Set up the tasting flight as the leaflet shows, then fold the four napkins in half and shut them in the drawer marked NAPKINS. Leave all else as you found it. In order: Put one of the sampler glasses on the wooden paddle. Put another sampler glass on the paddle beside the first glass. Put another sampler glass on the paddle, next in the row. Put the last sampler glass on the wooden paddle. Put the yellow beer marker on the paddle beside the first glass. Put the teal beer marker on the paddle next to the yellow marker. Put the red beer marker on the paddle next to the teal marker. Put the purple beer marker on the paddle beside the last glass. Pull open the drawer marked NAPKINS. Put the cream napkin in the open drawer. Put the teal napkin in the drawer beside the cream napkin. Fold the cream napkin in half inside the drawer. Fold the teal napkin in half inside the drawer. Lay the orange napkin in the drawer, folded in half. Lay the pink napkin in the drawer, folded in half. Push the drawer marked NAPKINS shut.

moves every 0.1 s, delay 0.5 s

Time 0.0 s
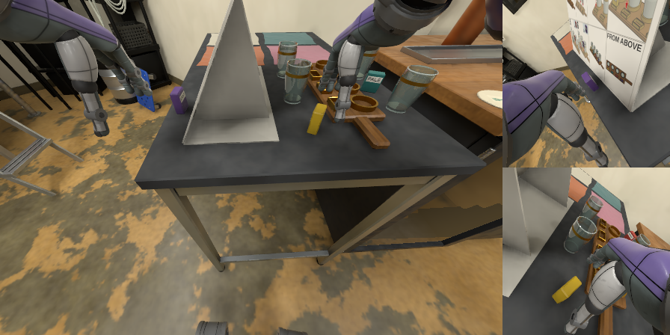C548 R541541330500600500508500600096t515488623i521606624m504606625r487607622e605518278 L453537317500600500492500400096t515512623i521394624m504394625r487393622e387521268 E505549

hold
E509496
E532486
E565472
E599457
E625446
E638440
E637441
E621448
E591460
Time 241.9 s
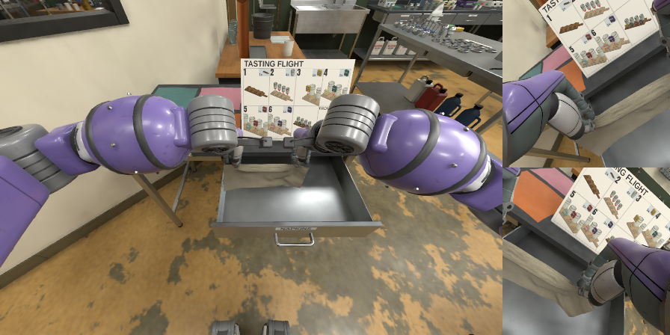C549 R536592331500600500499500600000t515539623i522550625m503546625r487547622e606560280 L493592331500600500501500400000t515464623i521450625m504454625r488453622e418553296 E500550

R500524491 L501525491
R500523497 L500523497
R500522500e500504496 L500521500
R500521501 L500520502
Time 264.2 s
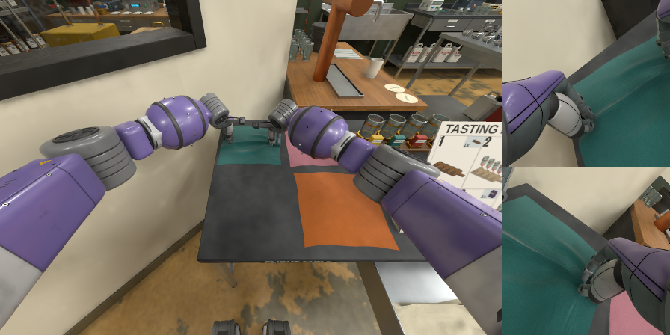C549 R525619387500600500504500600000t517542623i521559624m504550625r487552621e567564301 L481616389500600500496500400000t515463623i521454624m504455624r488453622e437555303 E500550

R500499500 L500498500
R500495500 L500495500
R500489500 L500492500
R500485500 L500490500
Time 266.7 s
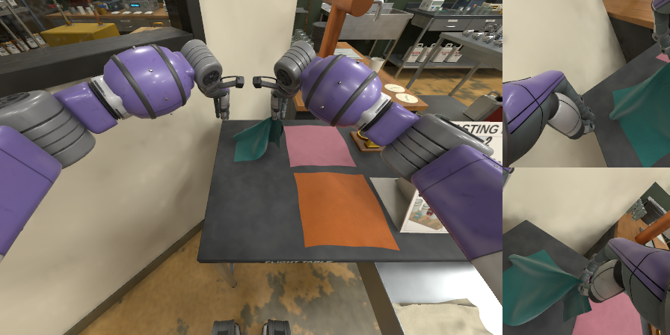C549 R524584380500600500501500600000t517543623i521559624m504550625r487552621e578551302 L481583379500600500499501400000t514464624i521454624m504451625r488449622e425539302 E500550

R500501466e514504491 L500501467
R500500467 L500501468
R500501468 L501501468
R500501473 L501500473
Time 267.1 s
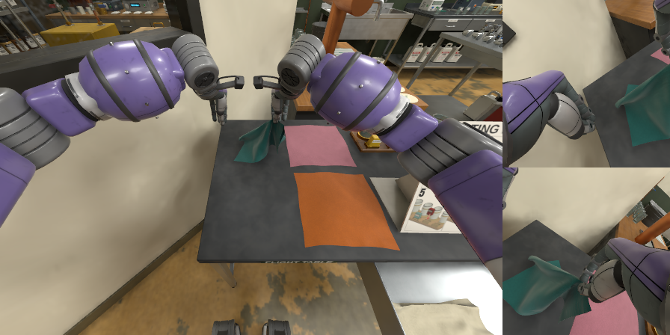C549 R524581368500600500499500600000t517543623i521559624m504550625r487552621e585551299 L480581367500600501501501400000t514464624i521454624m504451625r488449622e418539298 E500550

R500500481 L500500481
R500500490 L500500490
hold
hold
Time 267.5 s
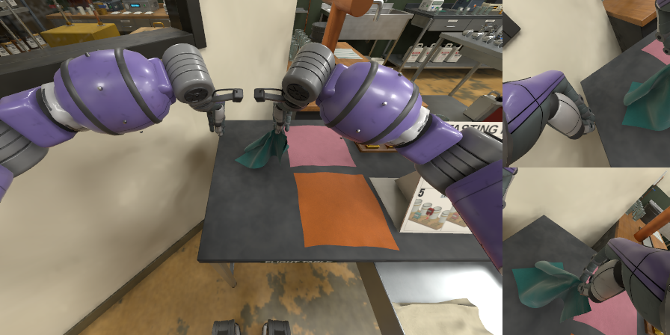C549 R524581356500600501499499600000t517543623i521559624m504550625r487552621e589553297 L481581356500600501501501400000t514464624i521454624m504451625r488449622e413540296 E500550

hold
hold
hold
hold
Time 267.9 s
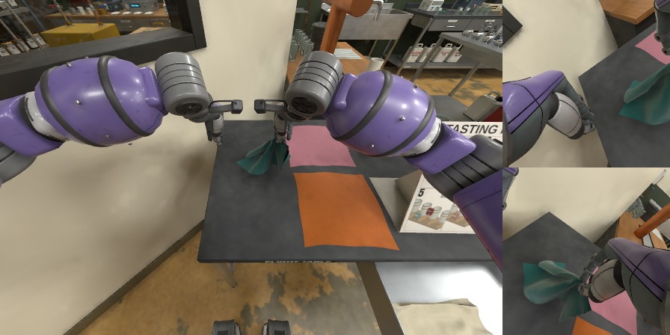C549 R524581347500600500499500600000t517543623i521559624m504550625r487552621e592554295 L481581347500600501501501400000t514464624i521454624m504451625r488449622e410540294 E500550

hold
hold
hold
hold
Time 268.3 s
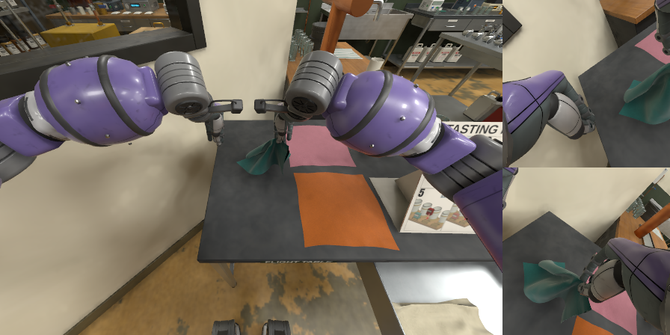C549 R524581347500600500499500600000t517543623i521559624m504550625r487552621e591554295 L481581347500600500501500400000t514464624i521454624m504451625r488449622e411540294 E500550

L502502503499503499500i500497501
L505504506499505497500t501503500i501488503m500493501r499493501
L507507509498507495500t501517501i501473504m500479502r499481502
L509509511498510494500t501528501i502463502m500469502r500470501e499503499
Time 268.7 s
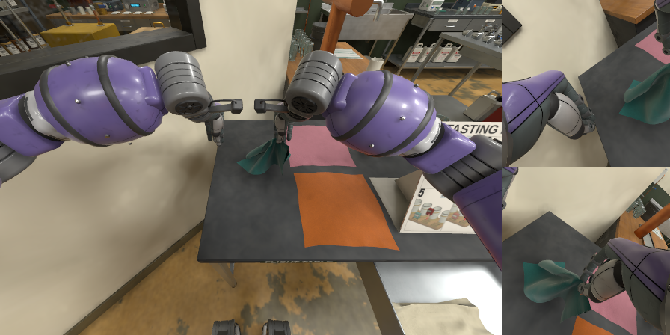C549 R524581347500600500499500600000t517543623i521559624m504550625r487552621e591554295 L481581347500600500501500400000t514464624i521454624m504451625r488449622e411540294 E500550

L510510513498511494500t500527500i500467499m500469500r501470499
L510510514498511493500
L510510514498511493500i499491497m500490498r500490498
L510510513498511493500t500502500m500496499
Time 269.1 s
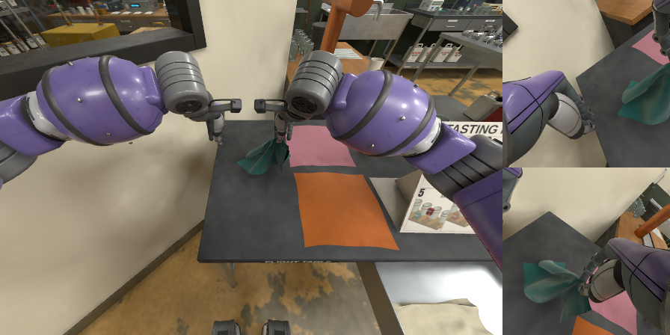C549 R524581347500600500499500600000t517543623i521559624m504550625r487552621e591554295 L482582349503600499496499400001t515465624i521450626m504448625r487446622e411541294 E500550

L510510513498511493500
L510510513498511493500
L510510513498511493500
L511509513498511494500
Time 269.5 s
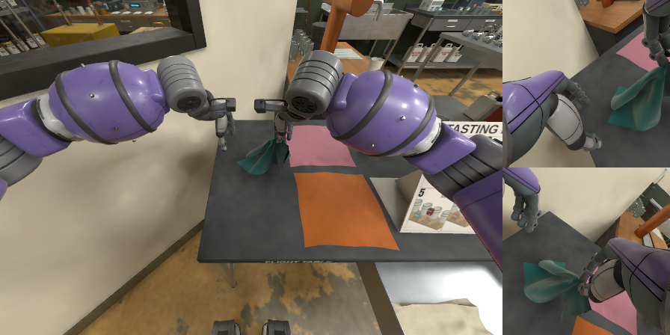C549 R524581347500600500499500600000t517543623i521559624m504550625r487552621e591554295 L486586353510599495483497402062t515493624i521415626m504415626r488415622e411543294 E500550

L510510514498511494500
L510510514498510493500
L510511514498510493500
L511511513498511494500
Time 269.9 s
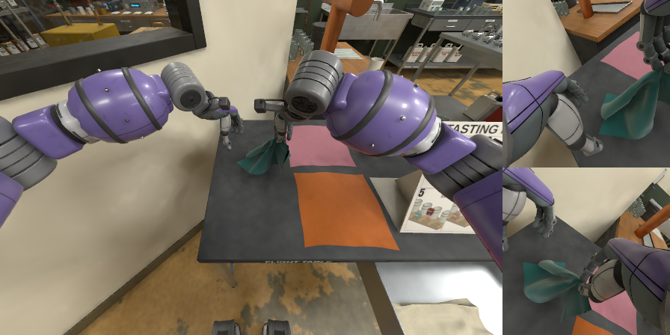C549 R524581347500600500499500600000t517543623i521559624m504550625r487552621e591554295 L491590358518598489466496406068t515495624i521412625m504412625r487411621e413546295 E500550

L511510513498511494500
L510511512498511494500
L509512509498509495500
L508511505499506497500
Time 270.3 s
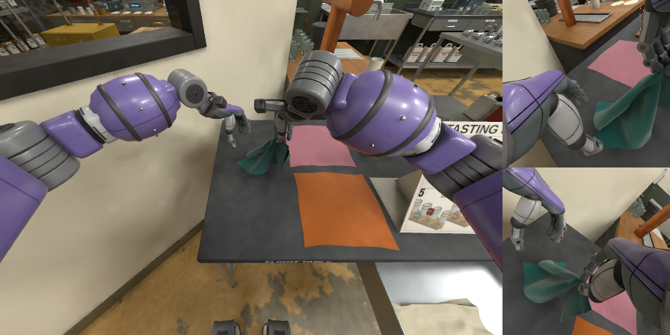C549 R524581347500600500499500600000t517543623i521559624m504550625r487552621e591554295 L496594364526595481450497413068t515495624i521412625m504412625r487411621e421551298 E500550

L506512501500503498500
L505512498
L504513497
L505513496
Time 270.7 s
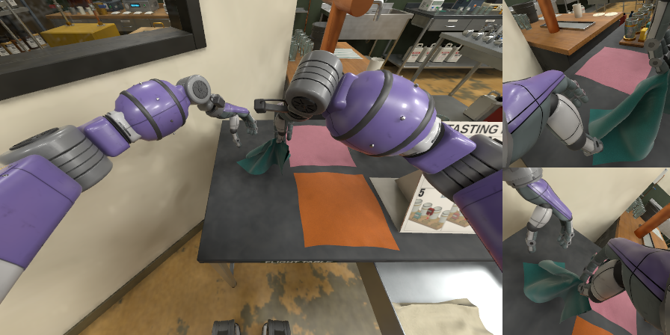C549 R524581347500600500499500600000t517543623i521559624m504550625r487552621e591554295 L500598369530592474438499422068t515495624i521412625m504412625r487411621e429554301 E500550

L505513496
L505513496
L504513496
L504512496e500503499
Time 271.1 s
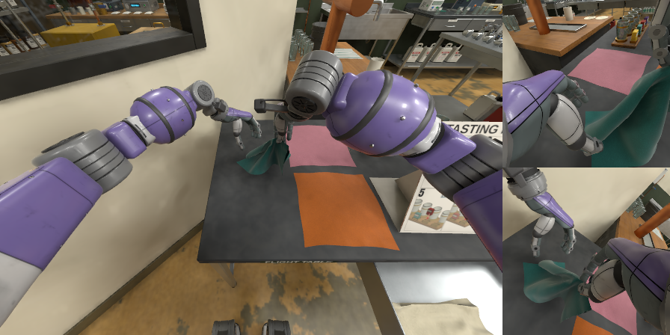C549 R524581347500600500499500600000t517543623i521559624m504550625r487552621e591554295 L503604370532591472434500425068t515495624i521412625m504412625r487411621e435558301 E500550

L503510497
L502507498
L501504499
hold
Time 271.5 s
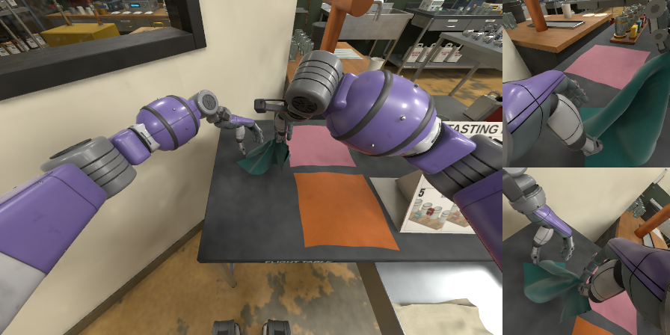C549 R524581347500600500499500600000t517543623i521559624m504550625r487552621e591554295 L505609368532591472434500425068t515495624i521412625m504412625r487411621e436561301 E500550

hold
hold
Lt500495500i500506500m500505500r500505500
hold
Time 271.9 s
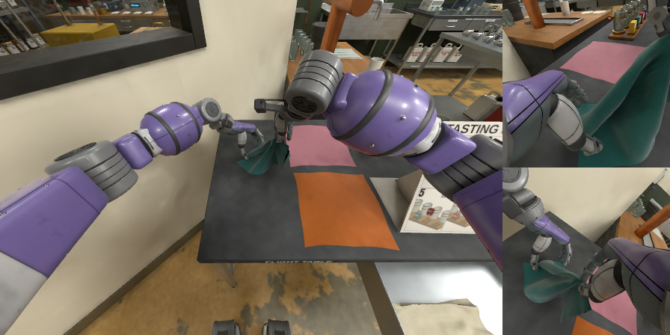C549 R524581347500600500499500600000t517543623i521559624m504550625r487552621e591554295 L506613367532591472434500425068t515495624i521412625m504412625r487411621e436561300 E500550

Lt500495500i500506500m500505500r500505500
Lt500496500i500505500m500505500r500505500
Lt500496500i500505500m500505500r500505500
Lt500496500i500505500m500505500r500505500
Lt500496500i500505500m500505500r500505500
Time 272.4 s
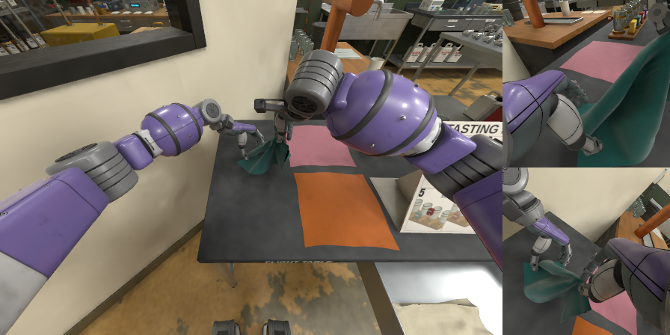C549 R524581347500600500499500600000t517543623i521559624m504550625r487552621e591554295 L506613367532591472434500425063t515493624i521415625m504414625r487414621e436561300 E500550

Lt500496500i500505500m500505500r500505500
Lt500496500i500504500m500505500r500505500
Lt500496500i500504500m500505500r500505500
Lt500496500i500504500m500505500r500505500
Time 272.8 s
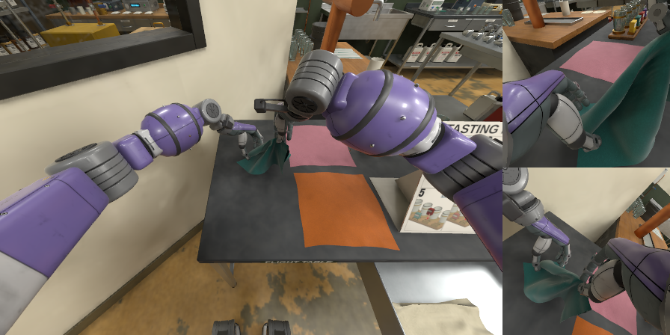C549 R524581347500600500499500600000t517543623i521559624m504550625r487552621e591554295 L506613367532591472434500425050t515487624i521422625m504421625r487421621e436561300 E500550

Lt500496500i500504500m500505500r500505500
Lt500495500i500504500m500505500r500505500
Lt500495500i500504500m500505500r500505500
Lt500495500i500504500m500505500r500505500
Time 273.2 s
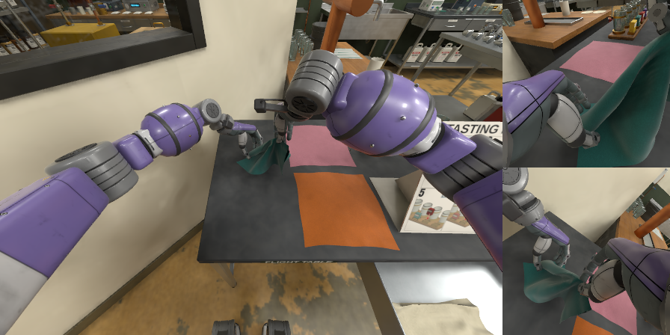C549 R524581347500600500499500600000t517543623i521559624m504550625r487552621e591554295 L506613367532591472434500425041t515483624i521427625m504426625r487426621e436561300 E500550

Lt500495500i500504500m500505500r500505500
Lt500495500i500504500m500505500r500505500
Lt500495500i500504500m500505500r500505500
Lt500495500i500504500m500505500r500505500
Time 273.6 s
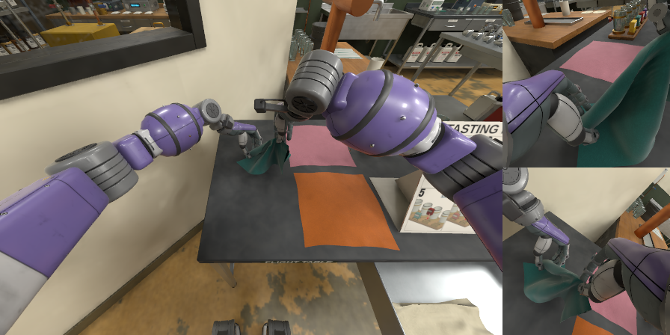C549 R524581347500600500499500600000t517543623i521559624m504550625r487552621e591554295 L506613367532591472434500425030t515478625i521432625m504432625r487432621e436561300 E500550

Lt499495500i500504500m500505500r500505500
Lt499495500i500504500m500505500r500505500
Lt500495500i500505500m500505500r500505500
Lt500494500i500505500m500505500r500505500
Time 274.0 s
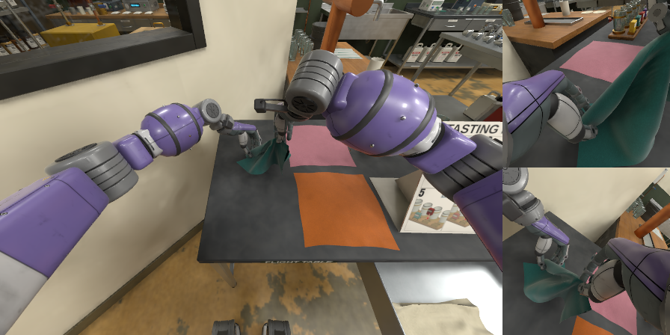C549 R524581347500600500499500600000t517543623i521559624m504550625r487552621e591554295 L506613367532591472434500425018t516471625i521437625m504439625r487439622e436561300 E500550

Lt500494500i500505500m500505500r500505500
Lt500494500i500505500m500505500r500505500
Lt500494500i500505500m500505500r500505500
Lt500492499i500506499
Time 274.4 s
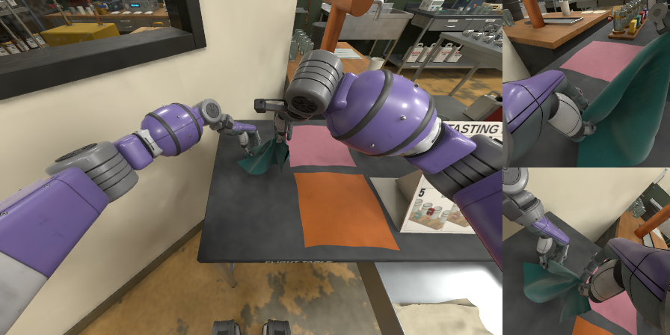C549 R524581347500600500499500600000t517543623i521559624m504550625r487552621e591554295 L506613367532591472434500425008t515466625i521442625m504445625r487444622e436561300 E500550

Lt500492499i500507498
Lt500493497i500505498m501503498
Lt500488496i499508498m501505498
Lt501485494i499510496m501506497
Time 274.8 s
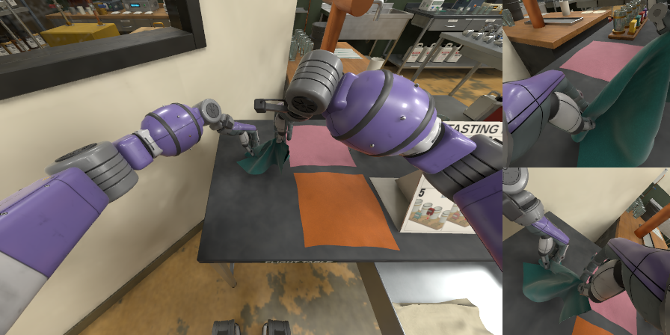C549 R524581347500600500499500600000t517543623i521559624m504550625r487552621e591554295 L506613367532591472434500425000t515461626i521447626m504450626r487451622e436561300 E500550

hold
Li499509497
hold
hold
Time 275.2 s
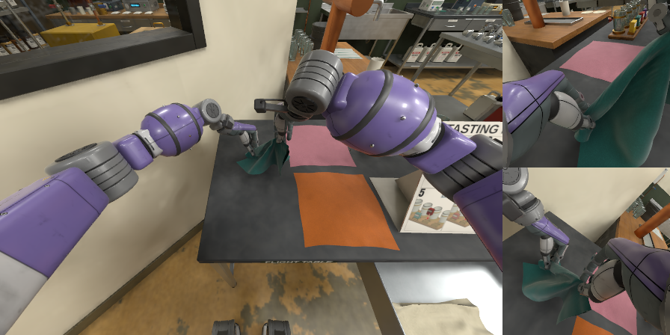C549 R524581347500600500499500600000t517543623i521559624m504550625r487552621e591554295 L506613367532591472434500425000t515461626i522447626m504451626r487453622e436561300 E500550

hold
hold
hold
hold
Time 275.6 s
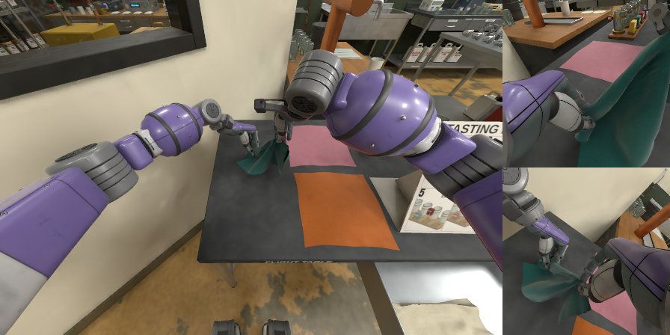C549 R524581347500600500499500600000t517543623i521559624m504550625r487552621e591554295 L506613367532591472434500425000t516461625i522448626m504452626r487453622e436561300 E500550

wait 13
L497498499500498501500
L494497498501496502500
L491495497501495503500
L490494496501495503500
L490493496501495503500
L489493495501494504500
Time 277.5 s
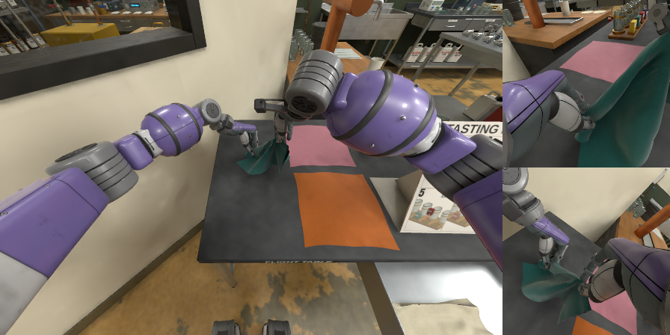C549 R524581347500600500499500600000t517543623i521559624m504550625r487552621e591554295 L506613367532591472434500425000t515461625i522448626m504452626r487453622e436561300 E500550

L488492494501493504500
L488490493502493504500
L487489493502492504500
L488489493501492505500
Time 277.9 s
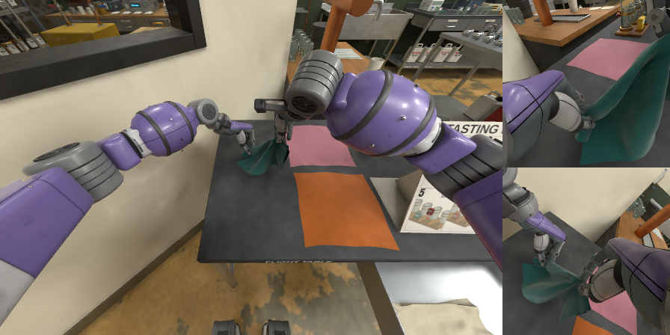C549 R524581347500600500499500600000t517543623i521559624m504550625r487552621e591554295 L502611365530592476439499420000t515461625i522448626m504452626r487453622e430560299 E500550

L488489492501492505500
L488487492502492505500
L487486491502491505500e486487495
L489486491502491505500e489487497
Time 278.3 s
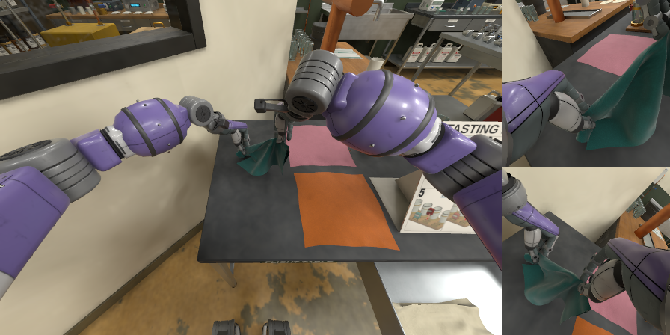C549 R524581347500600500499500600000t517543623i521559624m504550625r487552621e591554295 L497607363527594481448498415000t515461625i522448626m504452626r487453622e422557297 E500550

L490486491502491505500
L491486491501491506500
L491485491501491506500
L493485490501492505500
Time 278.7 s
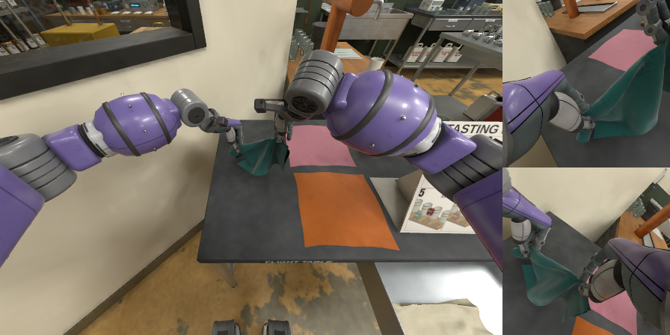C549 R524581347500600500499500600000t517543623i521559624m504550625r487552621e591554295 L491602360521597487461497408000t516461625i522448626m504452626r487453622e414551294 E500550

L493485490502492505500
L494485491502492505500
L495486491501492505500
L496486491501493505500
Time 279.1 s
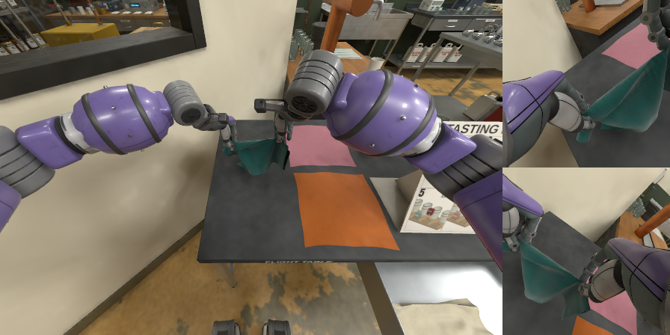C549 R524581347500600500499500600000t517543623i521559624m504550625r487552621e591554295 L487595356515599492474496404000t516461625i522448626m504452626r487453622e411547293 E500550

L497487492501493504500
L497487492501493504500
L498489493501494504500
L499490493501495504500
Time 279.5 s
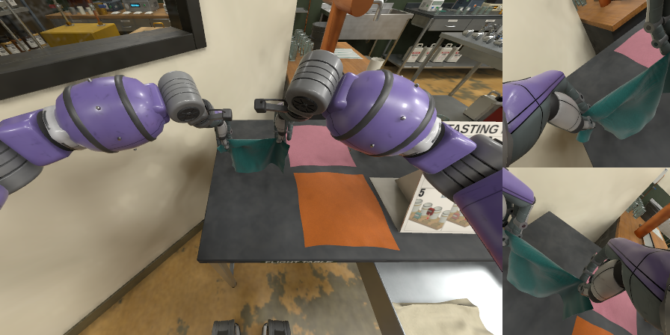C549 R524581347500600500499500600000t517543623i521559624m504550625r487552621e591554295 L484589352509600496486498401000t516461625i522448626m504452626r487453622e410544293 E500550

L499491494501495503500
L499492495501496502500
L500495497
L500498499500499501500
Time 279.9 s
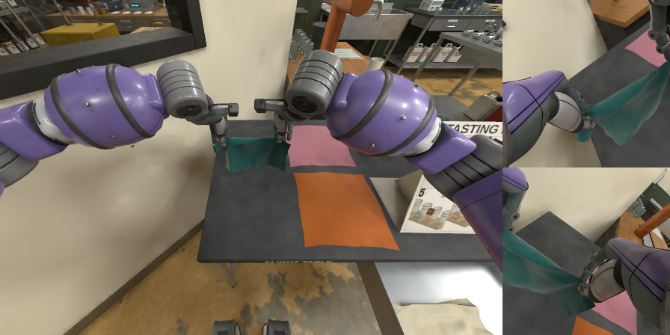C549 R524581347500600500499500600000t517543623i521559624m504550625r487552621e591554295 L483584349504600499495499400000t516461625i522448626m504452626r487453622e410541294 E500550

hold
hold
hold
hold
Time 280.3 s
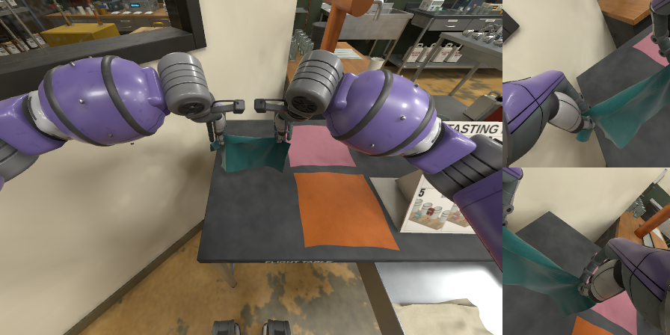C549 R524581347500600500499500600000t517543623i521559624m504550625r487552621e591554295 L482581347501600501501501400000t516461625i522448626m504452626r487453622e411540294 E500550

hold
hold
hold
hold
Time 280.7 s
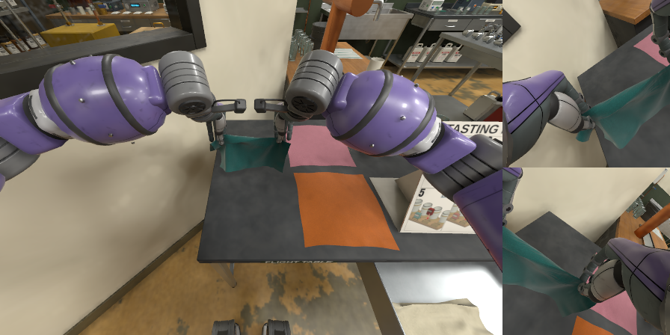C549 R524581347500600500499500600000t517543623i521559624m504550625r487552621e591554295 L482581347500600500501500400000t516461625i522448626m504452626r487453622e412540295 E500550

hold
hold
B499500500
B495499500
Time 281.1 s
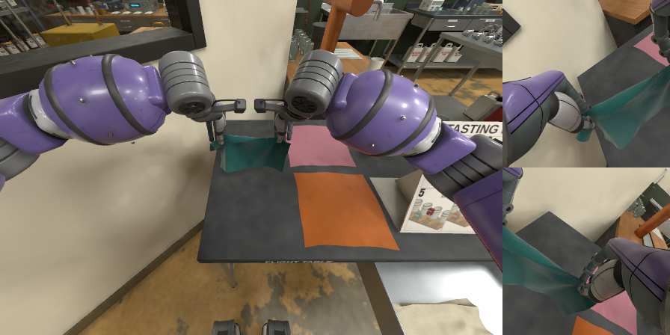C549 R524581347500600500499500600000t517543623i521559624m504550625r487552621e591554295 L482581347500600500501500400000t516461625i522448626m504452626r487453622e412540295 E500550

B486497500
B475494501
L501498497 B465491501
B456489501
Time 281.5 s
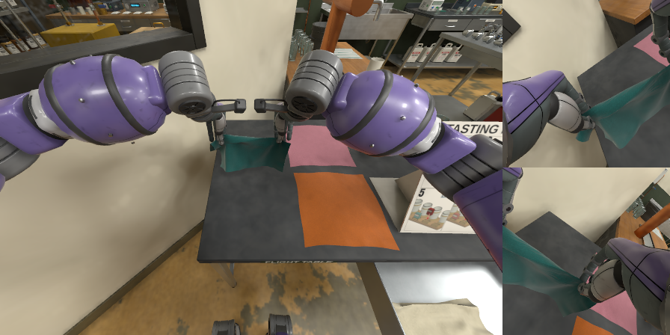C549 R524581347500600500499500600000t517543623i521559624m504550625r487552621e591554295 L482581347500600500501500400000t516461625i522448626m504452626r487453622e412540295 E500550

B449488501
R500500499 B443487502
B437485502
B433484502
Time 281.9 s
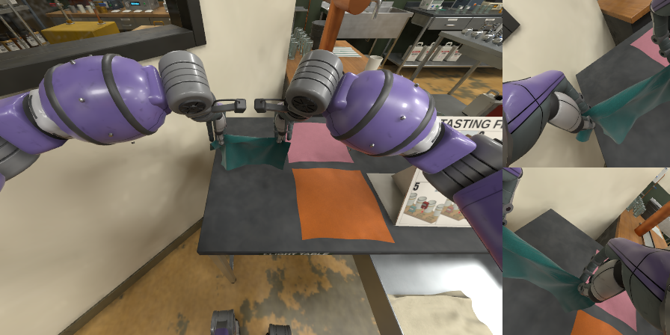C549 R524581347500600499499501600000t517543623i521559624m504550625r487552621e591554296 L482581347500600500501500400000t516461625i522448626m504452626r487453622e411540296 E500550

B431483501
B433484501
B432484502
B435485502
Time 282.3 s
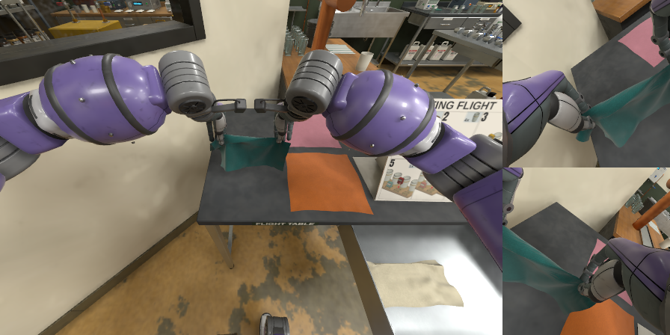C549 R524581347500600500499500600000t517543623i521559624m504550625r487552621e592554295 L482581347500600500501500400000t516461625i522448626m504452626r487453622e412540294 E500550

B440486502
B446487501
B454488501
B463491501
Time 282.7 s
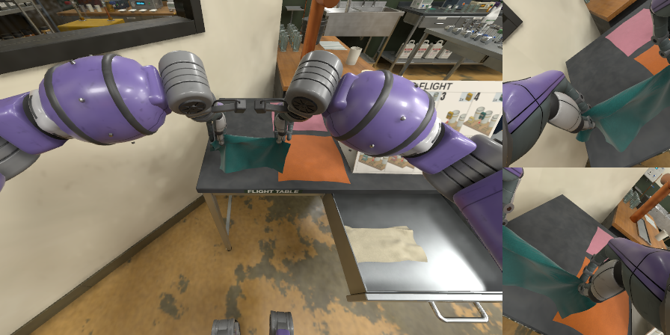C549 R524581347500600500499500600000t517543623i521559624m504550625r487552621e591554298 L482581347500600500501500400000t516461625i522448626m504452626r487453622e411540298 E500550

B472494501
B482496500
B492498500
B498498500
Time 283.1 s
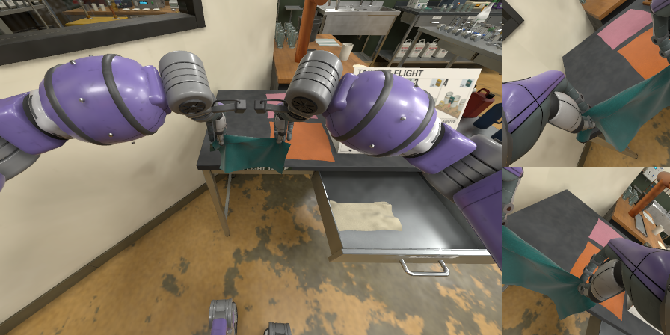C549 R524581347500600500499500600000t517543623i521559624m504550625r487552621e591554298 L482581347500600501501501400000t516461625i522448626m504452626r487453622e411540298 E500550

B500497500
B500495500
B499492500
B499489500
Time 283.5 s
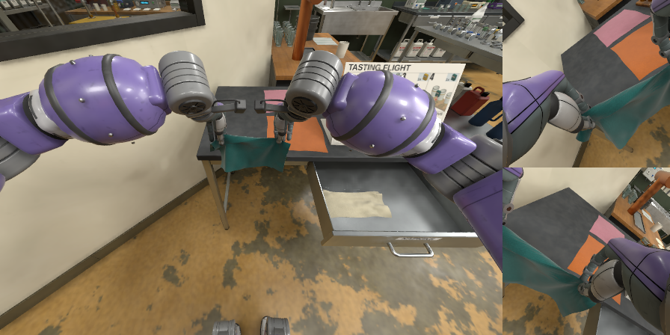C549 R524581347500600500499500600000t517543623i521559624m504550625r487552621e591554296 L482581347500600501501501400000t516461625i522448626m504452626r487453622e412540295 E500550

B499486500
B499485500
B498483500
B498481499
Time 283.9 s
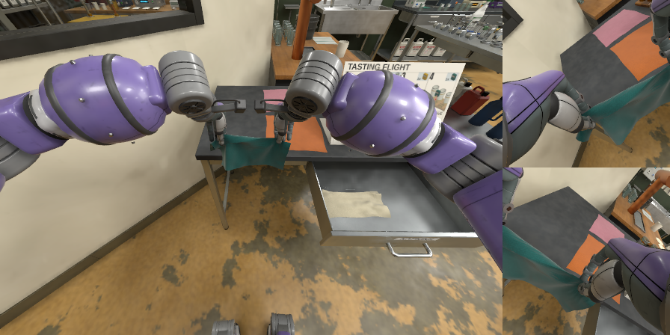C549 R524581347500600500499500600000t517543623i521559624m504550625r487552621e591554295 L482581347500600500501500400000t516461625i522448626m504452626r487453622e411540295 E500550

B498478499
B498476500
B498474500
B498472499
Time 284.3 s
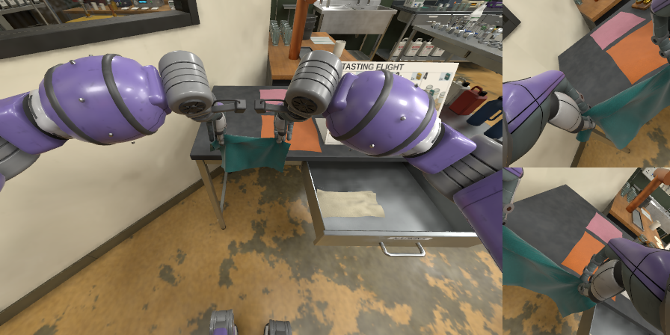C549 R524581347500600500499500600000t517543623i521559624m504550625r487552621e591554295 L482581347500600500501500400000t516461625i522448626m504452626r487453622e412540295 E500550

B497470499
B497468500
B497467500
B497466499
